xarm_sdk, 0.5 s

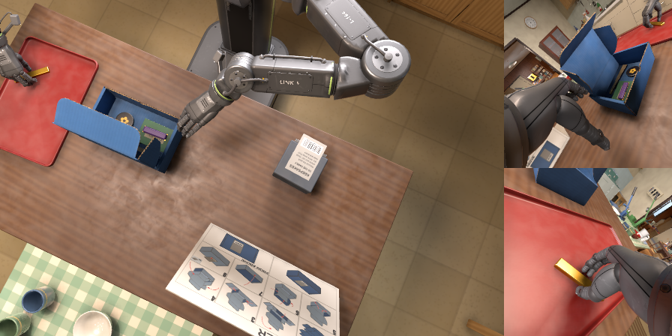R 499 -454 18, 0 -1 -100, 74 68 0, 26, tips 12 20 104, 20 59 105, 6 59 105, -8 33 56, -18 32 50. L 441 117 176, 17 -12 -98, -81 55 -20, 81, tips 13 11 103, 18 -88 104, 4 -89 105, -10 -90 102, -24 -87 86. Base. Camera 607 341 1047, -12 -5 -99, -41 91 1
right.set_servo_cartesian([499.4, -454.1, 18.1, -179.9, 0.3, 132.6])
right.set_gripper_position(276)
right.move_thumb(12.5, 20.0, 104.3)
right.move_index(20.0, 58.8, 105.4)
right.move_middle(5.6, 58.7, 105.4)
right.move_ring(-8.1, 33.4, 55.5)
right.move_little(-17.7, 32.5, 49.7)
left.set_servo_cartesian([440.8, 116.8, 175.9, -168.2, 0.0, -124.4])
left.set_gripper_position(850)
left.move_thumb(12.9, 10.5, 103.3)
left.move_index(17.5, -88.4, 104.5)
left.move_middle(3.6, -89.5, 105.3)
left.move_ring(-10.1, -89.9, 102.4)
left.move_little(-23.6, -86.8, 86.4)
base.move(0.0, 0.0, 0.0)

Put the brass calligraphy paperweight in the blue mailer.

right.set_servo_cartesian([498.7, -454.2, 14.4, -179.8, 0.3, 132.6])
right.set_gripper_position(171)
right.move_thumb(12.4, 24.9, 104.3)
right.move_index(19.9, 53.6, 105.2)
right.move_middle(5.6, 53.5, 105.2)
right.move_ring(-8.1, 33.4, 55.2)
right.move_little(-17.5, 32.5, 49.8)
left.set_servo_cartesian([440.5, 117.1, 176.2, -168.1, 0.0, -124.4])
left.move_thumb(13.0, 10.3, 103.7)
left.move_index(18.4, -89.5, 104.0)
left.move_middle(3.7, -88.8, 105.7)
left.move_ring(-10.1, -90.0, 102.4)
left.move_little(-23.8, -87.5, 85.8)
base.move(0.0, -0.1, 0.0)
